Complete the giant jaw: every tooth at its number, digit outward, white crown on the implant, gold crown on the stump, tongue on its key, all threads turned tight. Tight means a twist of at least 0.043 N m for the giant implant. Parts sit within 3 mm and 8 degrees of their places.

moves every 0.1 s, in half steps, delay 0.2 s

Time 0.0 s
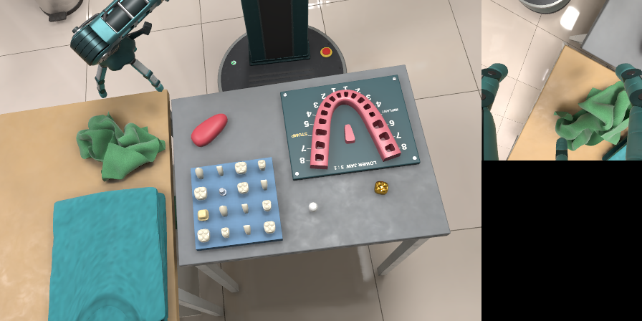C568 R401749407500600500506500400148t500416653i573542653m427542653e447680437

hold
R500498498500494498500t500506500i495497500m505497500
R502496494502482498500t500512500i490494500m510494500
R515494493502462498500t500511500i490494500m510494500
R530492496502444498500t500509500i491495500m509495500
R548488501500428498500t500506500i491495500m509495500
R560484506500418500500t500505500i491495500m509495500
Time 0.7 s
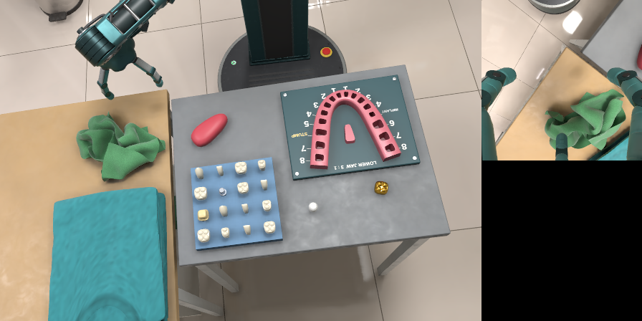C568 R403748406502600501526501404128t500428653i562536653m438536653e449682437

R566484508500414500500t500505500i491495500m509495500
R568484509498414500500t500507500i491495500m509495500
R570484509498414498500t500508500i491495500m509495500
R570484509498414498500t500508500i490494500m510494500
R570484509498414498500t500508500i491495500m509495500
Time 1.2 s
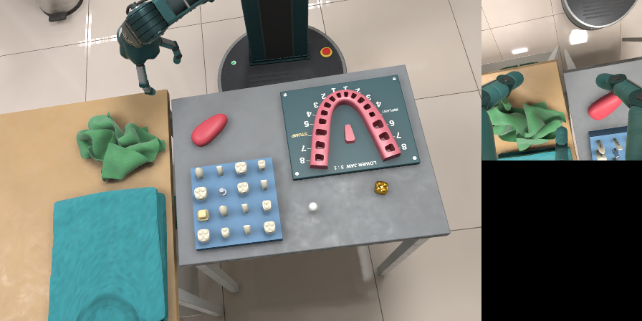C568 R420743408501600502587500450101t500438653i549528653m451528653e468700450

R569484511498414498500t500508500i496498500m504498500
R567484511498416496500t500508500i497498500m503498500
R568486509500416496500t500509500
R564486508500422498500t500503499i492496498m508496498
R558486508500430498500t500511498i483490496m517490496
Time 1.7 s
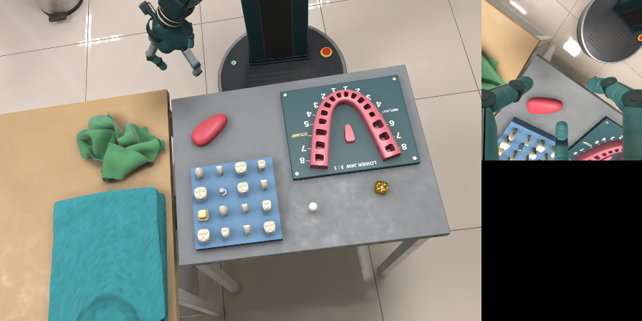C568 R439739411502600501596498529078t500450653i540523653m460523653e482709466

R544490505500446496500t500504499i497498499m503498499
R528494504500466496500t500500501i506503501m494503501
R514498503500482498500t500496501
hold
hold
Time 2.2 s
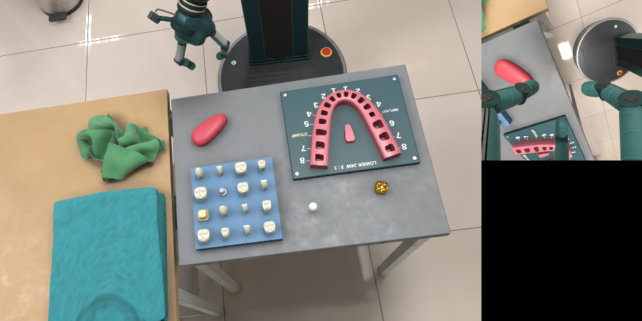C568 R451736412502600503569497572066t500457652i535520652m465520652e487711474

hold
hold
B505500499
B516500495
B531500491
B544499487
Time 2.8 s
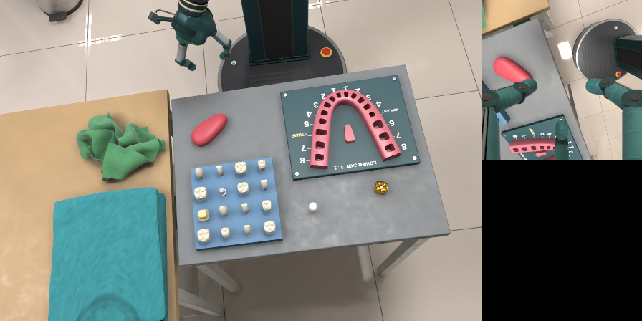C568 R451736412502600502568497573073t500455653i538522652m462522652e487711474

B552499485
B555499485
R500500498 B553499486
B547499487
B535500490
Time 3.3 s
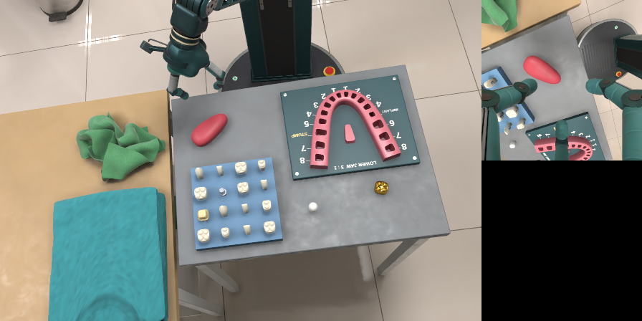C568 R448736389502600503572496570073t500455653i538522652m461522652e486711451

B520500495
hold
hold
hold
hold
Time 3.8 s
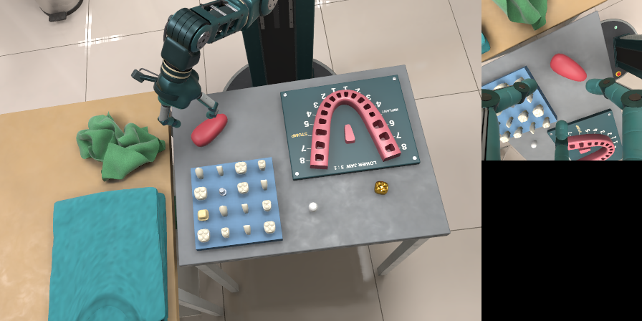C568 R445736374502600503574496568073t500455653i538522652m461522652e485711435

hold
hold
hold
hold
hold
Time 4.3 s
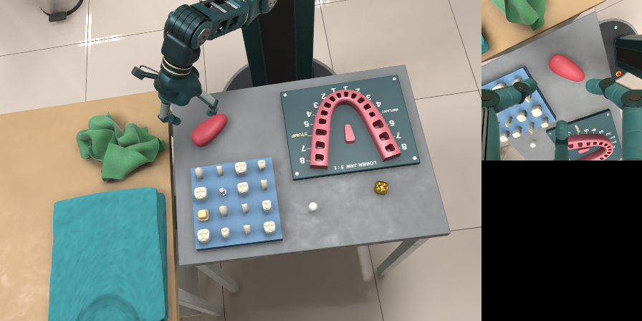C568 R445736375502600503574496568073t500455653i538522652m461522652e485711435

hold
R500512498
R498528500
R498550502
R498568502
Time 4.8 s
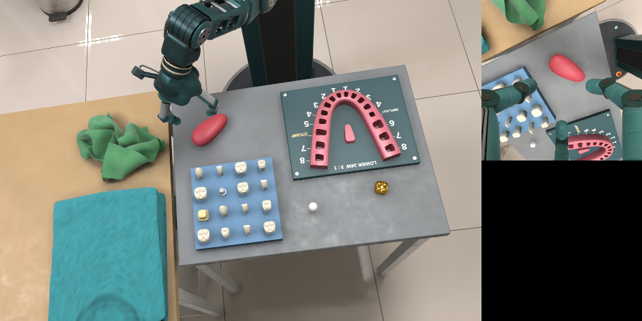C568 R445737376502600502574497568073t500455653i538522652m461522652e486711435

R498576502
R498572502
R498554502
R498536502
R500516500
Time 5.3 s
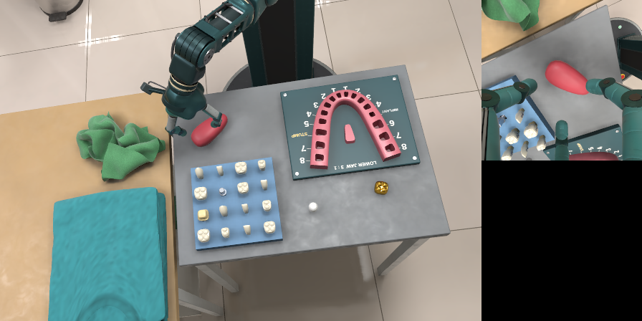C568 R444754376503600503574496568073t500455653i539522652m461522652e489712441

R500504500
hold
hold
R500504500
R500510500
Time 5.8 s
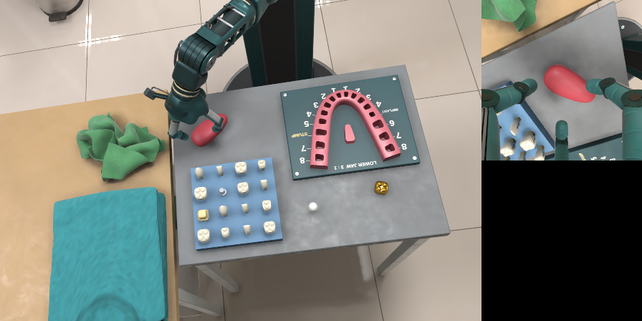C568 R444759376502600503574496568073t500455653i539522652m461522652e489712442

R500522500500502500500
R500532500
R500538500
R500542502
R500542502
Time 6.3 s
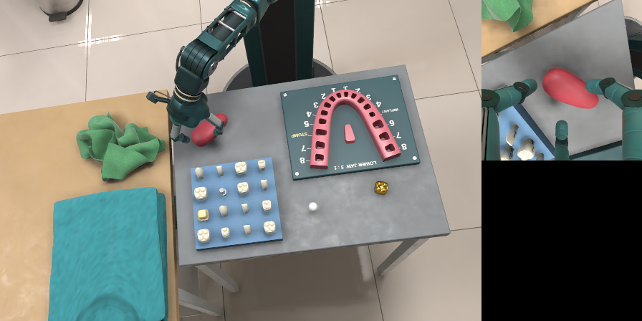C568 R444765376503600503574496567073t500455653i539522652m461522652e490712442

R500536500
R500524500
R500514500t500503500i498499500m502499500
Rt500505500i496498500m504498500
Rt500505500
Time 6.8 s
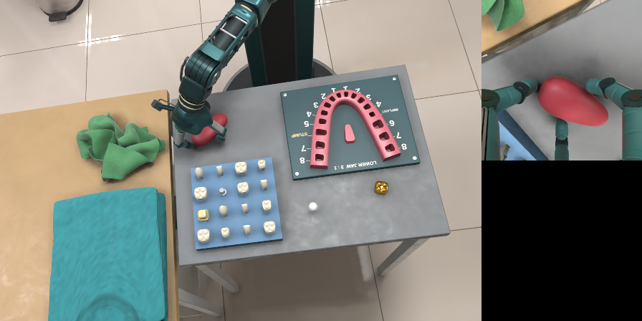C568 R444774376503600503574496567073t500455653i538522652m461522652e490712443

Rt500505500i496498500m504498500
Rt500505500i496498500m504498500
Rt500505500i496498500m504498500
Rt500501500i499500500m504498500
Rt500503499i496498499m504498499
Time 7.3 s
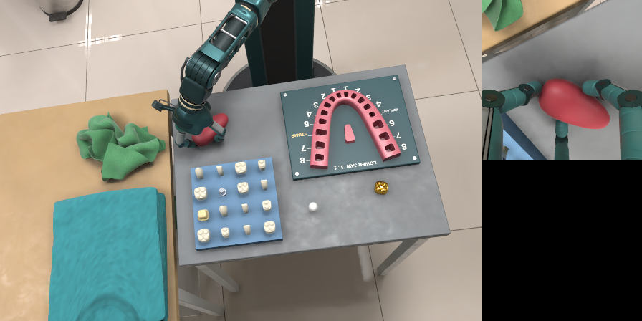C568 R444774376502600502574497567060t500463653i534519652m467519652e490712443

Rt500509497i490494497m510494497
Rt500514496i483490495m516491495
Rt500514496i483490494m517490494
hold
R500498500
R504482500
R514464498500496500500i484491495
R538450495500488500500
R564444493500482498500
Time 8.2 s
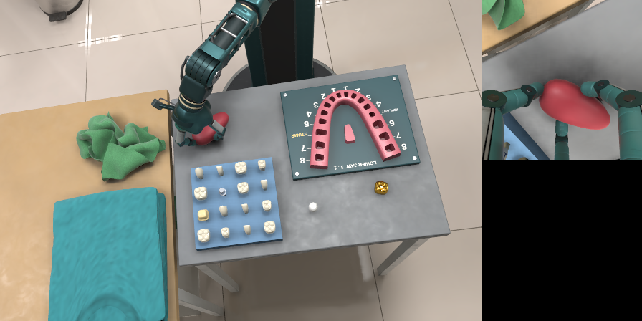C568 R444772376502600502574497567056t500465652i532519652m468519652e490712443

R594462489500474498500
R616484486500466500500
R626496486500464500500
R630500486500462498500
R632502486500462498500
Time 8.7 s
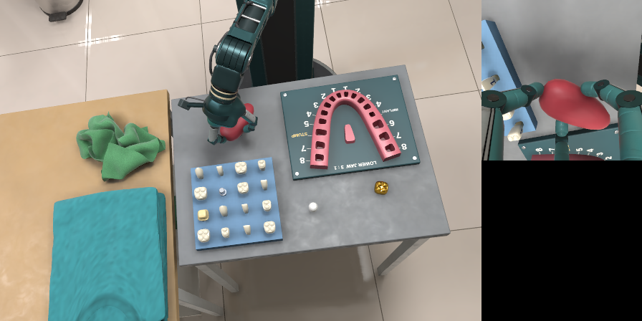C568 R468762374501600502556497583056t500465652i532519652m468519652e493712449

R630500484500464498500
R630500484502464496500
R632500484502462496500
R632500484500462498500
R630502484500462498500
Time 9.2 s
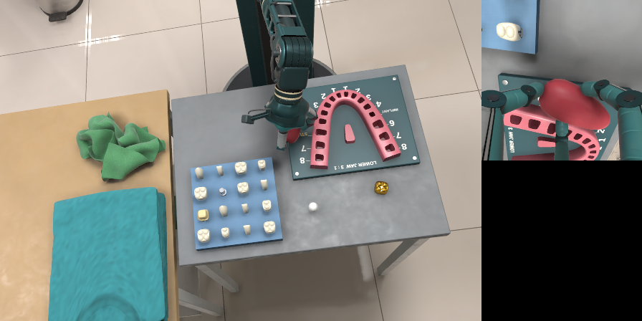C568 R503762370500600503524497597056t500465652i532519652m468519652e491712450

R618504486500466496500
R602508489500472496500
R574518491500480498500
R544522493500488498500
R520514496500494498500
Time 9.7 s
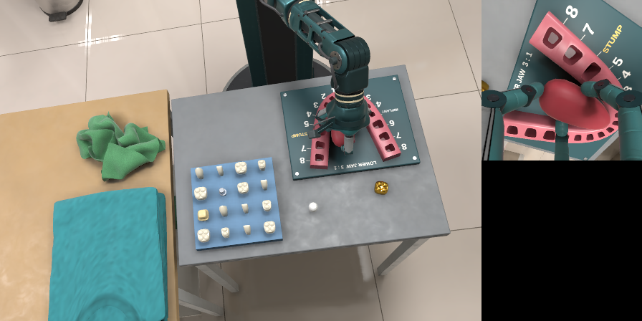C568 R534764367499600503493497600056t500465652i532519652m468519652e497712438

hold
R500500500i483492495m517491494
Ri483492495m517491494
Ri483492495m517491494
R496500496502500500500i483492495m517491494
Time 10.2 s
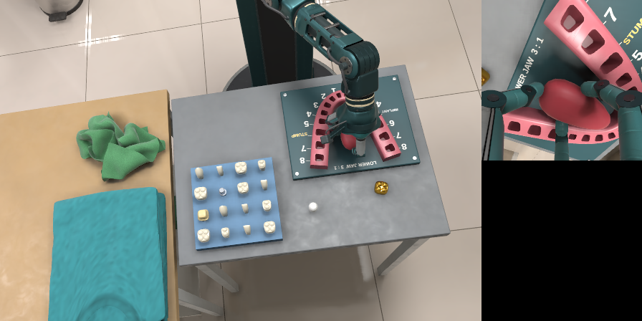C568 R538767366500600503489497599056t500465652i532519652m468519652e499711436

R494500492t500512497i483492495m517491494
R496502494502500500500i483492495m517491494
R498506498i483492495m518491494
R500512500i483492495m518492494
R500516502t500509497i487494496m513494496
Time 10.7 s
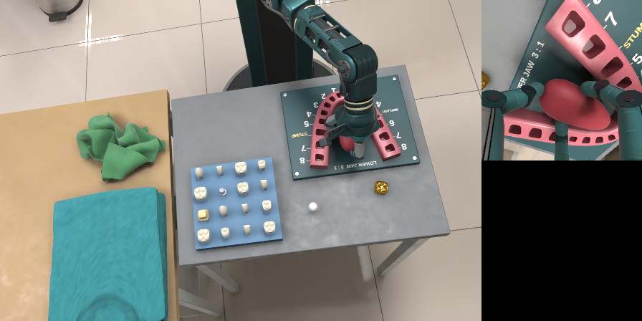C568 R537767365500600505489495599056t500465652i532519652m468519652e499711435

R500512500t500503499i496498499m505498499
R500508500t500499500i501500500m499500500
R500504500t500499500
Rt500498500i502501500m499501500
hold
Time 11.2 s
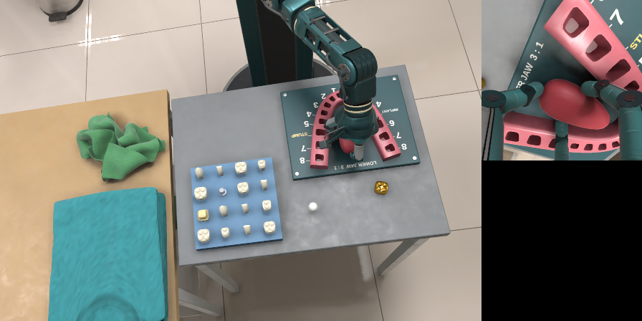C568 R538770365500600505489495599059t500464652i533519652m466519652e499711435

Rt500499500
Rt500498500i504502500m497502500
R498496502i505503500m496502500
R498488502
R498476502i505503501m497502500
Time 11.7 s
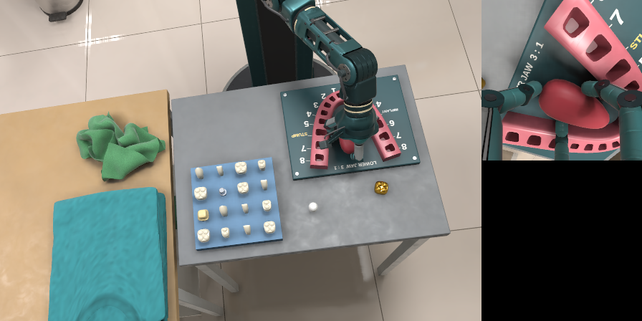C568 R538770365500600505489495599061t500461652i533519652m466520652e499711435

R498466500m501500500
R488460494500504500500t500498500i499499500
R470460488500510500500t500502500m502499500
R444474477498518500500t500508500i493496500m506496500
R418492469498526502500t500512500i490494500m510494500
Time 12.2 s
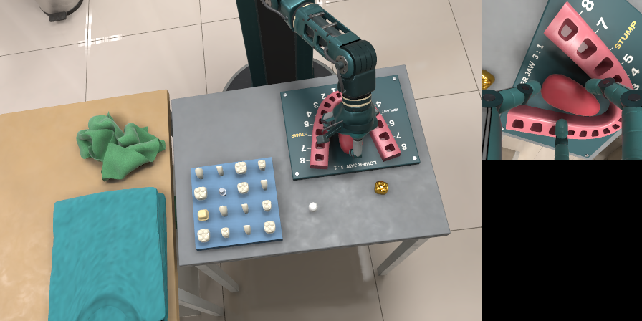C568 R535762365500600505492495600067t500460652i538522652m464521652e499711435

R395498461498532502500t500512500i490494500m510494500
R385500458498536500500t500512500i490494500m510494500
R381500454498538500500t500510500i490494500m510494500
R381500454498538502500t500505500i490494500m509495500
R381500456498538504500t500503500i496498500m504497500
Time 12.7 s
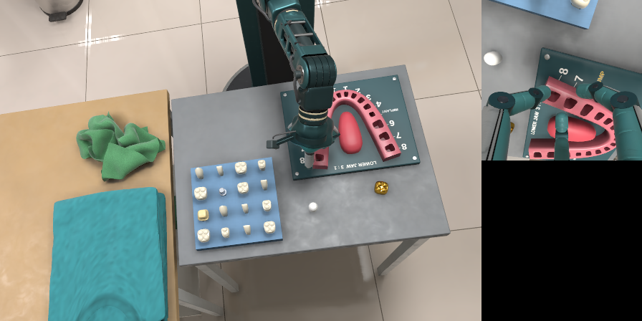C568 R510760355502600503520497598037t500476652i525514652m476514652e496711434

R381500456498538504500t500501500
R379500454498538502500t500505499i496498498m505497498
R381500454498538502500t500501500i498499500m501499500
R393500459498534502500t500502499i496498499m503498499
R410500465498528504500t500498501i500500501m499501501
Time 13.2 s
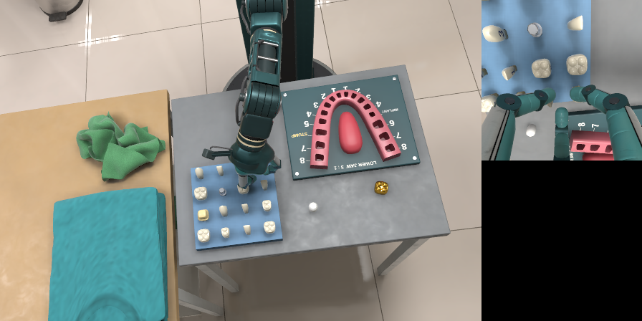C568 R477760342502600501553498585021t500483652i517510652m484509652e491709424

R436500475498520504500
R462500485498512502500
R484500492498506502500t500499500
hold
hold
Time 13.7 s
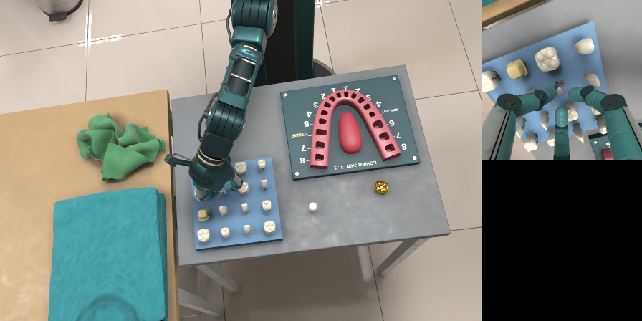C568 R458760335500600500569500572021t500481653i517510652m484509652e485705413

hold
R500506500
R502514500
R502524500502500500500
R502530498t500503500i498499500m503499500
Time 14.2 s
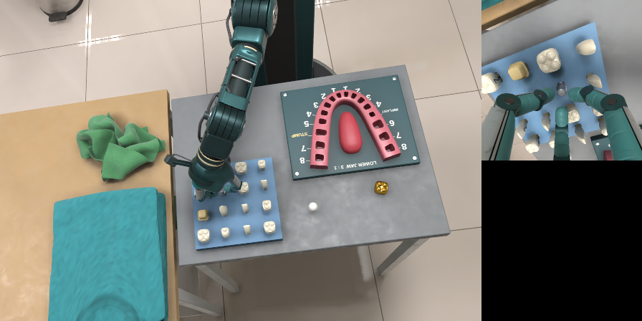C568 R458761335500600500570500572022t500481653i517510652m484510653e485705412

R500526498t500505500i496497500m504497500
R500518500t500505500m505497500
R500508500t500505500i495497500m505497500
Rt500505500i495497500m505497500
Rt500501499i498499499m502499499
